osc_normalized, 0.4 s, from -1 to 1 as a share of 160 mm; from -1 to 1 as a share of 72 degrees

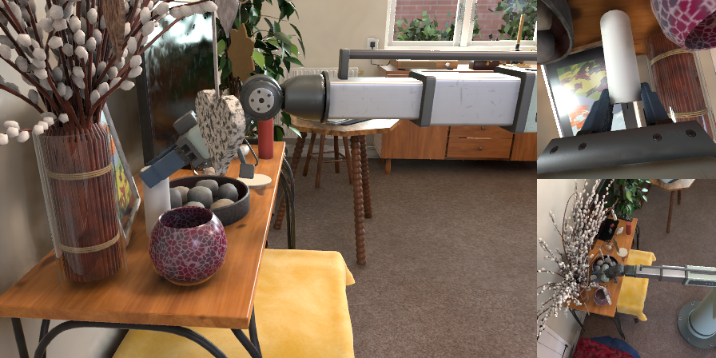R 981 128 135, 82 12 -56, -14 99 0, 43. Camera 723 825 377, 9 -94 -34, -100 -9 -1

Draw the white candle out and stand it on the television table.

[0.017, -0.001, -0.119, -0.003, 0.006, -0.004, 0.37]
